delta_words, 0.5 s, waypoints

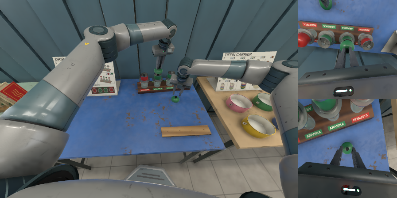R 208 531 515, 7 98 20, 94 0 -35, 36. L 73 398 658, -9 97 24, -94 0 -35, 14. Base. Head 7 49. Camera 601, 0 76 66, 100 0 0

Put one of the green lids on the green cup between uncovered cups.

R left 1 up 1 tipaway 0 L right 3 down 17 near 11 tipaway 11 tipleft 4 close 14 B500500500
